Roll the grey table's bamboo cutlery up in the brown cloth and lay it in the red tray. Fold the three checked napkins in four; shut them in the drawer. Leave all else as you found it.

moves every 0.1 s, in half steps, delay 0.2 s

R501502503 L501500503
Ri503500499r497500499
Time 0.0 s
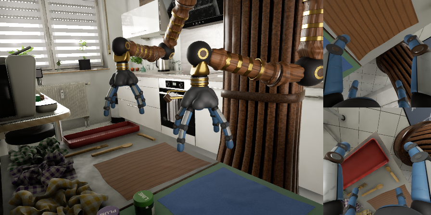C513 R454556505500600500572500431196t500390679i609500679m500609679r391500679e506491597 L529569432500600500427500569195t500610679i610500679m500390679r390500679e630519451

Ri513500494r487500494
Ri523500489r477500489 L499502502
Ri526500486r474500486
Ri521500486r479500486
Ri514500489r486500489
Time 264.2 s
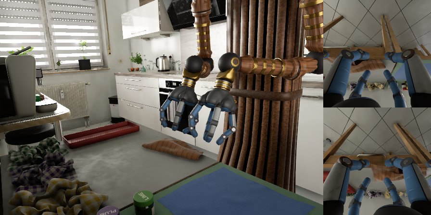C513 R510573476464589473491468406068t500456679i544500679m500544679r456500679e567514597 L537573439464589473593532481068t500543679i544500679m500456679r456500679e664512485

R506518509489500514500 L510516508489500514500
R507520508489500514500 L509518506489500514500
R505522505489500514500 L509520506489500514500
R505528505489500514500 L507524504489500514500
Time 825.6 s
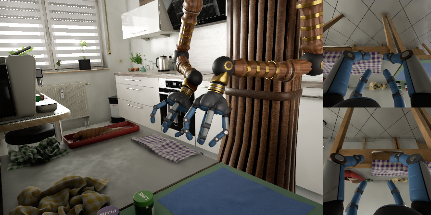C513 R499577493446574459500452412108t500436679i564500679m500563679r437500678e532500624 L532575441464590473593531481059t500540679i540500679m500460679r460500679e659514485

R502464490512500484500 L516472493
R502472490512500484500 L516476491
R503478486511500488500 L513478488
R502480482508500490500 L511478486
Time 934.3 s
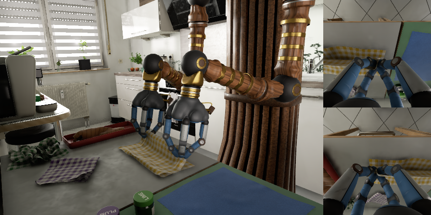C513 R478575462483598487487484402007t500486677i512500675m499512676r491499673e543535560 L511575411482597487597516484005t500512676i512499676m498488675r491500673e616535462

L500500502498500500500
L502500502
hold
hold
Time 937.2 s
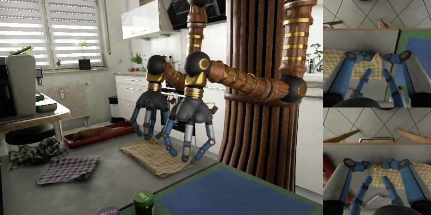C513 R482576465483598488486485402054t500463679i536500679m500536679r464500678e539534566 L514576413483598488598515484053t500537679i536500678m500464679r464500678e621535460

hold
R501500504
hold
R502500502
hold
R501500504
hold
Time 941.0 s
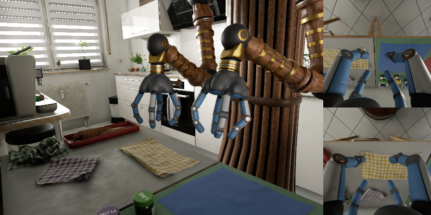C513 R490559454492599493486492401100t500440679i560500679m500560679r440500678e560531533 L537556408476595481596522484069t500544679i545500679m500456679r455500678e647532448

R501504496
R501506486
R501508478502500498500
R500512471503500497500
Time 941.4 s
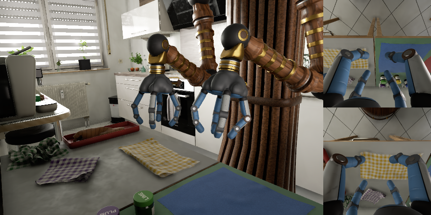C513 R490559453492599493486492401100t500440679i560500679m500560679r440500678e560531532 L537556408476595481596522484069t500544679i545500679m500456679r455500678e647532448

R499518465503500497500
R499522465503500497500e510474433
R499524465503500497500e507474438
R501526467e501476447
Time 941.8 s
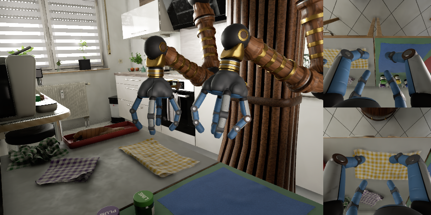C513 R490563444495600496485496401100t500440679i560500679m500560679r440500678e562527520 L537556408476595481596522484069t500544679i545500679m500456679r455500678e647532448

R500528473502500498500
R499532475503500497500
R499536477501500496500
R500540482500500498500
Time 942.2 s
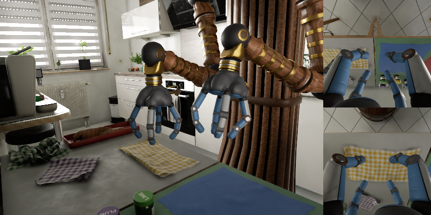C513 R490569437498600499485499401100t500440679i560500679m500560679r440500678e562523513 L537556408476595481596522484069t500544679i545500679m500456679r455500678e647532448

R500538490500500498500
R500532498
R502526502
R501520504
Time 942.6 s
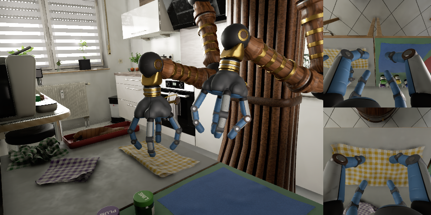C513 R489577434500600500486500401100t500440679i560500679m500560679r440500678e561522511 L537556408476595481596522484069t500544679i545500679m500456679r455500678e647532448

R501510504
hold
hold
hold
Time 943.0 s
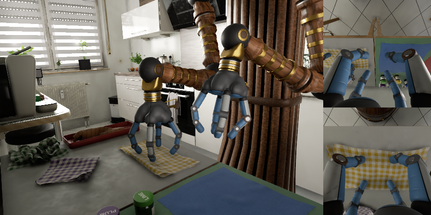C513 R489580434500600500486500401100t500440679i560500679m500560679r440500678e561523512 L537556408476595481596522484069t500544679i545500679m500456679r455500678e647532448

hold
R502500502
hold
R502500502
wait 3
R501504504
hold
R502506502
R502506502
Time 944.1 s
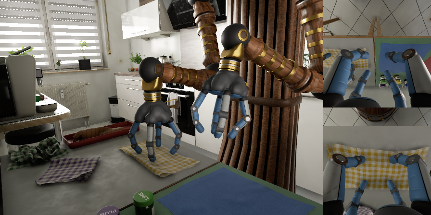C513 R489580434500600500486500401100t500440679i560500679m500560679r440500678e561523512 L537556408476595481596522484069t500544679i545500679m500456679r455500678e647532448

R501506504
R501506504
hold
R503504505
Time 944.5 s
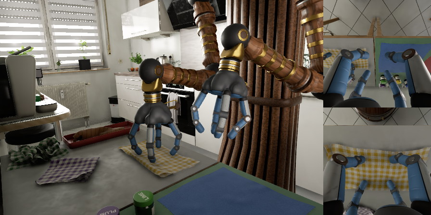C513 R489581434500600500486500401100t500440679i560500679m500560679r440500678e561523512 L537556408476595481596522484069t500544679i545500679m500456679r455500678e647532448

R507506508i500499500
R512506511
R517506516
R521506519
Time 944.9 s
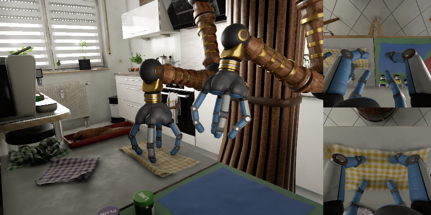C513 R490581434500600500486500401099t500441679i559500679m500560679r440500678e561523512 L537556408476595481596522484069t500544679i545500679m500456679r455500678e647532448

R522506521r500500501
R524506521t500499500i501499501
R524506523500498498500
R524506523i502499501r501500500
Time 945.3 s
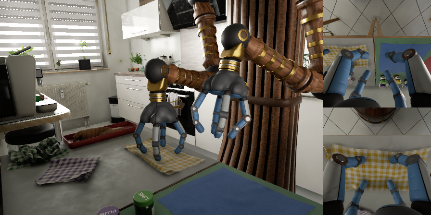C513 R495581437499600500486500401099t500441679i559500678m500560679r440500679e562526519 L537556408476595481596522484069t500544679i545500679m500456679r455500678e646532448

R524508523
R526508522
R526506522r501499500
R524506521
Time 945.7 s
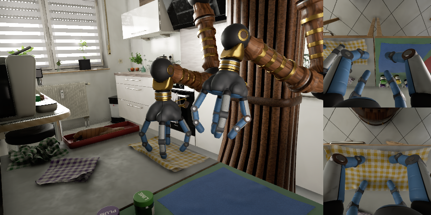C513 R499581441500600500487500401100t500440679i559500679m500560679r440501679e562528524 L537556408476595481596522484069t500544679i545500679m500456679r455500678e646532448

R520508521500498498500i502500500
R519506518
R513506515r501498500
R508506510
